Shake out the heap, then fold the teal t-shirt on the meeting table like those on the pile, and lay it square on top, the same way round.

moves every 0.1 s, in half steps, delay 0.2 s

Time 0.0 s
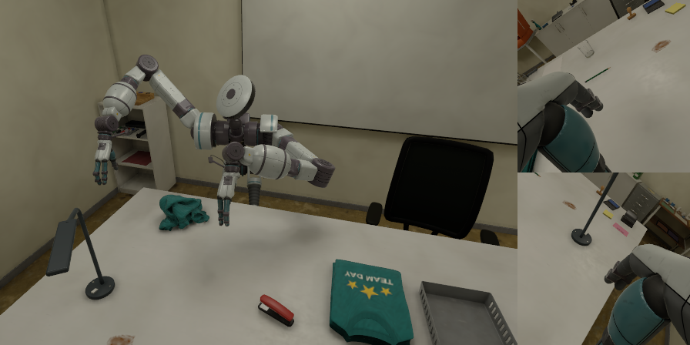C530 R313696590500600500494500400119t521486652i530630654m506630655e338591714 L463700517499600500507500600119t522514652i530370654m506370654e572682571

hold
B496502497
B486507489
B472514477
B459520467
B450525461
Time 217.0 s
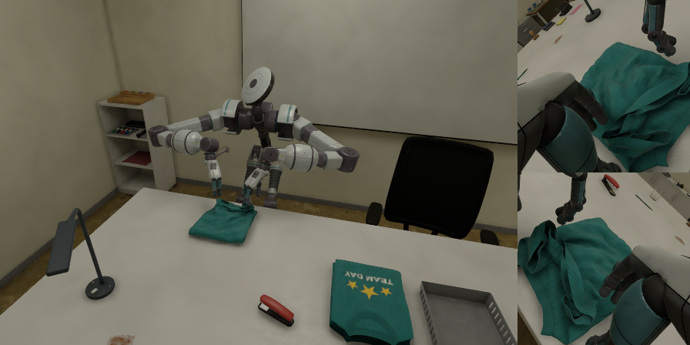C530 R442736619499600505518505402062t522517653i530599655m506599655e343693708 L492736598504600503566495575062t521483653i530401655m506401655e622694632

hold
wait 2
R507502498496502499500i500501500m500501500 L491500495497500503500
R512504496492502499500t500499500i500502500m500502500 L481500489494500504500
R517512495488504498500 L473502486491500507500
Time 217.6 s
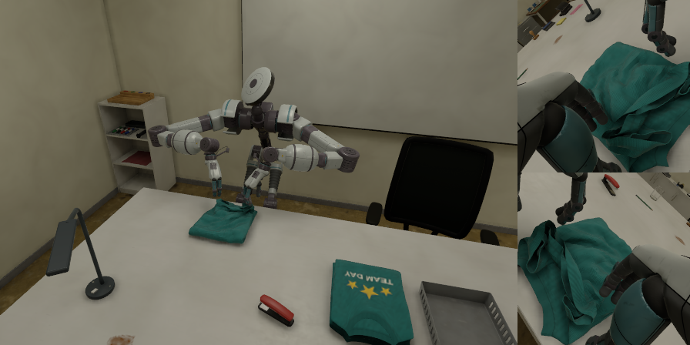C530 R442736619499600505517505402062t522517653i530599655m506599655e344693708 L492736598504600503566495575062t521483653i530401655m506401655e622694632

R518518496486504497500i500501500 L473504486490500511500
R515526501488504498500 L486516493492502510500
R509530503492504499500 L496526499494502506500
R504536506494504500500 L502538505494502504500
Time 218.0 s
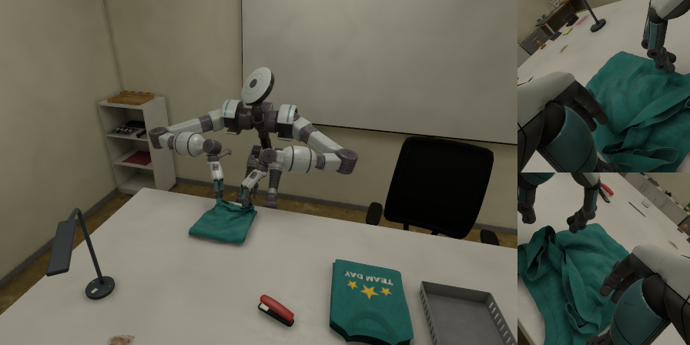C530 R446739617501600496515496401064t522516653i530600655m505601655e344696708 L487737595497600497566504575062t521483653i530401655m506401655e620697631

R502536505 L504544508497502503500
R502534507496500499500 L506540513497504503500
R505526510494500498500e497510514 L509530516497504503500
R505522515 L512524526497504503500
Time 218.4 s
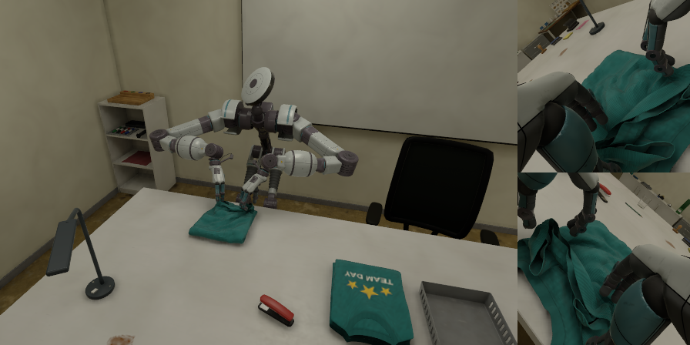C530 R447746618501600493513493401064t522516653i530600655m505601655e344701709 L487745596495600494567508574062t521483653i530401655m506401655e622701633

R505518517496500501500 L518522532497502503500e528502523
R503514516496500501500 L517516529497502503500
R502510511 L514508522
R500506506 L508506513
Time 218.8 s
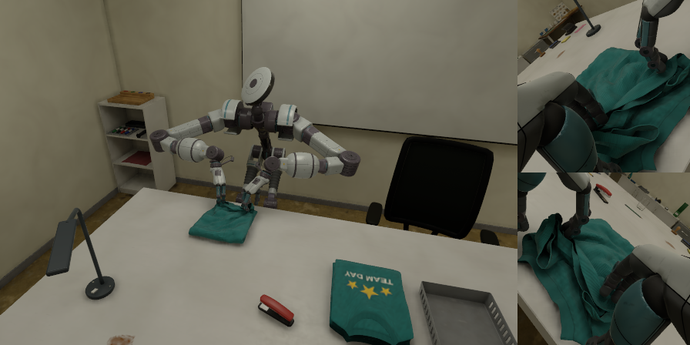C530 R448750621501599489513489401064t522516653i530600655m505601655e344703712 L490750602492599492569511572062t521483653i530401655m506401655e627703637

hold
R500500500
L498498499500502500500
hold
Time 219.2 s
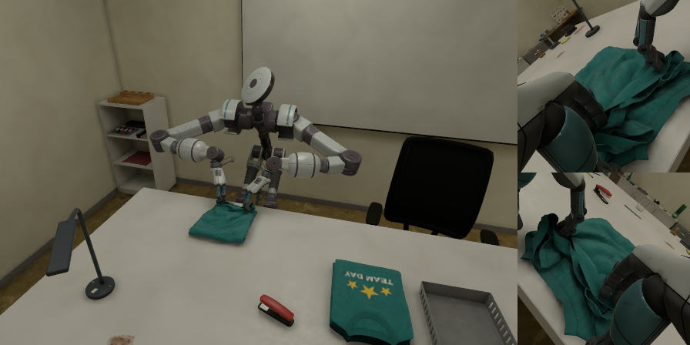C530 R448751622501599488513488401064t522516653i530600655m505601655e343704714 L491751604492599491569512571062t521483653i530401655m506401655e630704640

L500500500
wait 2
R500494500t500499500 L500484500t500501500i500499500
R500488500t500498500i500501500m500501500 L503470499
R500484500 L501460496t500503500i500498500m500498500
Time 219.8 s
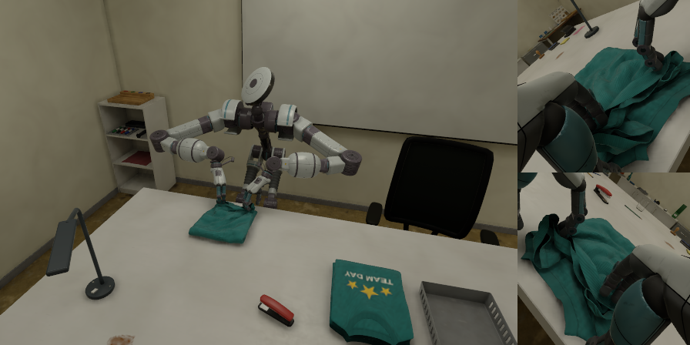C530 R448751622501599488513488401064t522516653i530600655m505601655e343704713 L491750604492599491570512571062t521483653i530401655m506401655e630703640

R499486497 L500464489t500501500i500499500m500499500
R496492488t500498500i500502500m500502500 L495476473t500504500i500496500m500496500
R494500481t500499500 L491494459t500501500i500499500m500499500
R495508483 L491514465t500503500i500497500m500497500
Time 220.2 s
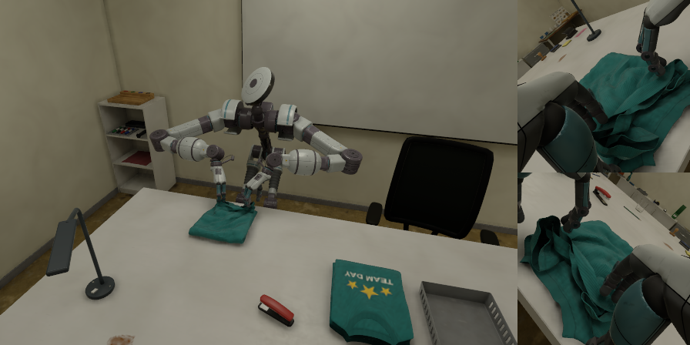C530 R448748622501599488513488402066t522514653i530601655m505601655e343703713 L491743603492599491570512571065t521485653i530399654m506400655e630701639

R498512493 L495526483e497504497
R500516500 L499534497
R501516503 L502532501
R500510500 L502522501
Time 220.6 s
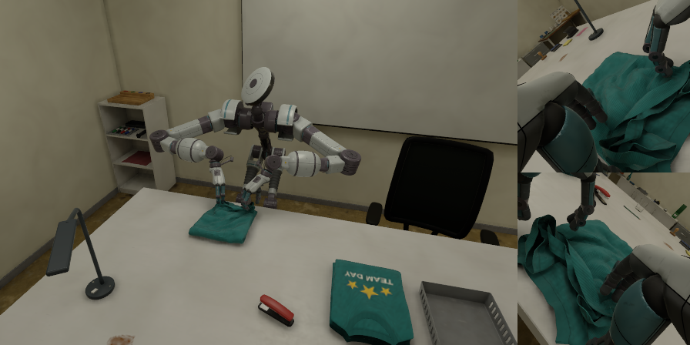C530 R447749619501599489513489401069t521514653i530603655m505603655e344704712 L490745597492599492570511571070t521487653i530396655m506397655e627701637

hold
hold
hold
hold
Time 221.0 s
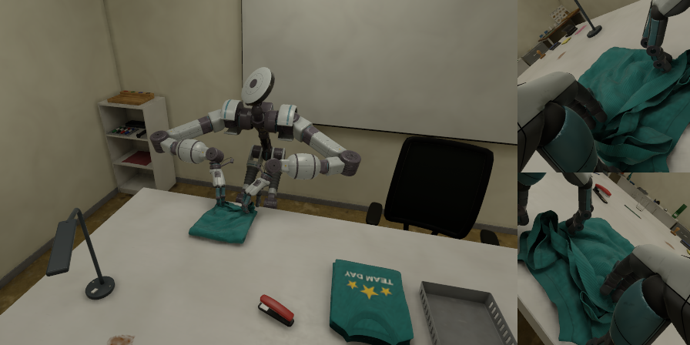C530 R447751619501599488513488401069t521514653i530603655m505603655e344705713 L490750597492599491570512571071t521488653i530396655m506396655e628703638

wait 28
R500508500 L501510503
R500514500 L504520506
R500518500 L507524509
R501516503e499502502 L509522512
R501514503 L510520514
